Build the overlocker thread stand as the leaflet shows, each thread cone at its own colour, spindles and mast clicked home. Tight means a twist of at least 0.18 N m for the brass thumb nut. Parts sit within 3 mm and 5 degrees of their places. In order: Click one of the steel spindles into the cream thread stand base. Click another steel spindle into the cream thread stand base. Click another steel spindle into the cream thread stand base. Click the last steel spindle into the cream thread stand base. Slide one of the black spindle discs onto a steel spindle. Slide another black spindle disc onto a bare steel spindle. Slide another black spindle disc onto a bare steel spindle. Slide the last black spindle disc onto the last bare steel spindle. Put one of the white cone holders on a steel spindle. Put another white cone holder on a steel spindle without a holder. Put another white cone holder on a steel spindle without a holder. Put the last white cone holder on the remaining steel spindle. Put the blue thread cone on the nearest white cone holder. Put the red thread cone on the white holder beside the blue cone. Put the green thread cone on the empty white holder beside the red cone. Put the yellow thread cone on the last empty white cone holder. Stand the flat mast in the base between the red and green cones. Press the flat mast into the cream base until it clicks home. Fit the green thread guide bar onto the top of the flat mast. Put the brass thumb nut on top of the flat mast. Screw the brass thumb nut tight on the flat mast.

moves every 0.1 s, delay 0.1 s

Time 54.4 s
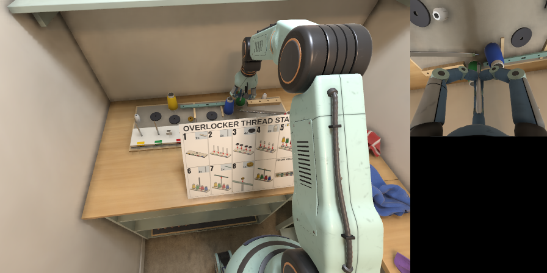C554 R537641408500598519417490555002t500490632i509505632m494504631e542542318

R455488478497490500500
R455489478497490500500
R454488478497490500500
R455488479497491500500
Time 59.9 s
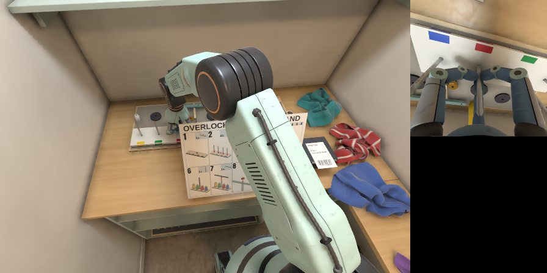C554 R472662379497600507402495518009t500487631i512507631m491506632e511551314

R500478500m493504501
R500472499t500496502i503502502
R500472500
R500475500
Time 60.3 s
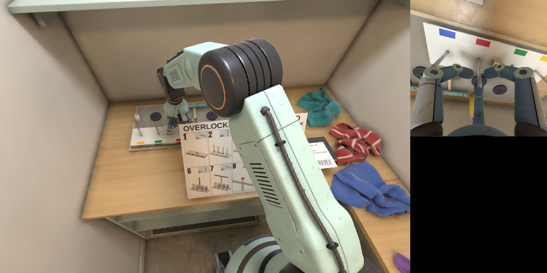C554 R471651379496600507402495518022t500481632i517510633m484509632e513546311

R500481500
R500486500
R500493500
hold
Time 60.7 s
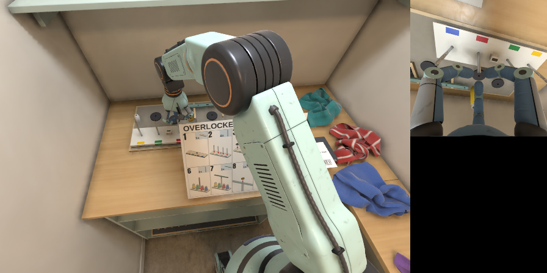C554 R472644379496600507402495518022t500481633i516510633m484509632e514543309

hold
R504494501500503500500t500495500i505503500m495503500
R510487501500506500500t500486503i515508505m485509505
R520488502500510501500t500484505m486508505
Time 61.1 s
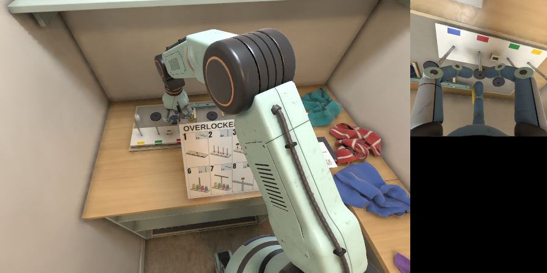C554 R474642379497600507403495523033t500476633i521512634m479512634e515541308

R529492502500513501500
R536496503500516501500t500495502
R539498503500518501500i501501500
R539500503499519501500
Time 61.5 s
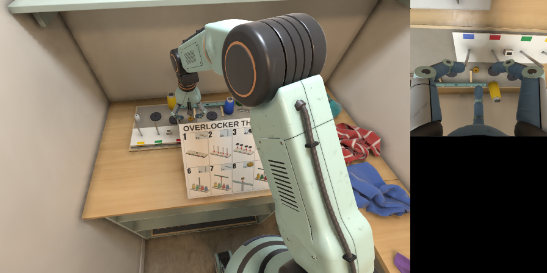C554 R488639380496600508411493544055t500464638i531518638m470518637e523536307

R538500503499519500500
R535500503500519500500
R534500503500519501500
R532500503499519501500
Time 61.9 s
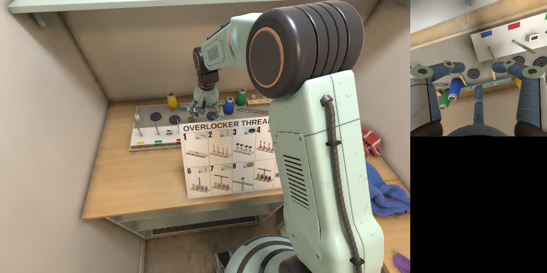C554 R504639382497600508427492568055t500464638i531518638m469518637e530533307

R533500503499519500500
R532500503500518500500
R531500502500519501500
R531500502500519501500
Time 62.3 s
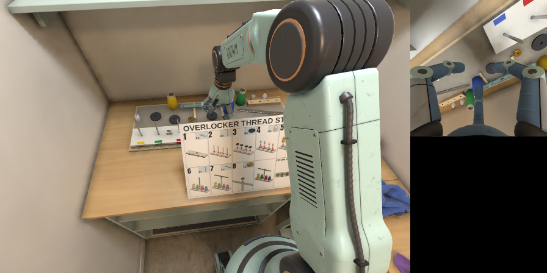C554 R518639383498600508450492586055t500464638i531518638m469518637e536531306

R531500503500519501500
R530500503499519501500
R531500503499519500500
R531502502500518500500
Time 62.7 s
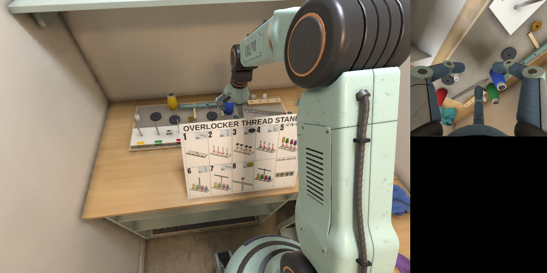C554 R532639384499600508477492597055t500464638i531518638m469518637e542530307

R531504502500519501500
R530507503500519501500
R530510503500518500500
R530513503500519500500
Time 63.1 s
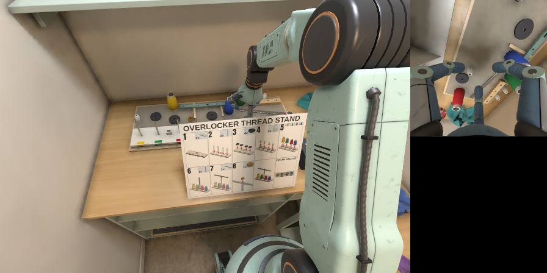C554 R546642385500600508506492599055t500464638i531518638m469518637e547531308

R529516502500519501500
R529520502500519501500
R529522502499519501500
R529523503499518501500
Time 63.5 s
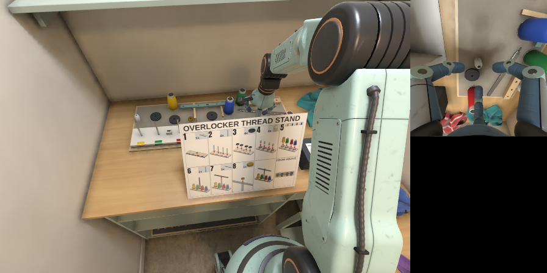C554 R558651386500600508534493594055t500464638i531518638m469518637e553536313

R530524503500518501500
R528523502500516500500
R525520501500513500500
R520516502501510500500
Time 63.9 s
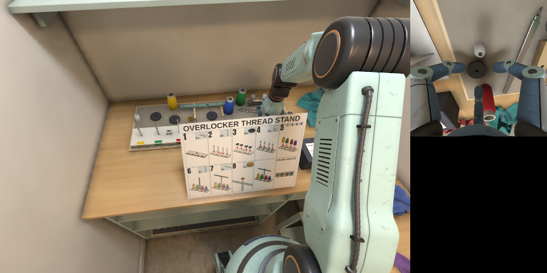C554 R569660386501600507554494584055t500464638i531518638m469518637e558541317

R516513502501508500500
R510508501500505500500
R504503500
hold
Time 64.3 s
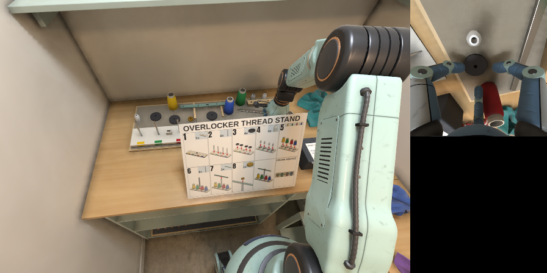C554 R575664387501600507563494578055t500464638i531518638m469518637e562545319

hold
R500500500
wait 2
R499506498500501500500
R499513497
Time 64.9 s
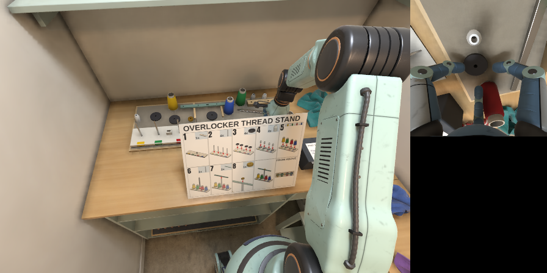C554 R575665387501600508563494577055t500464638i531518638m469518637e562545320

R499517497
R499517498
R499513499499500499500
R500507500
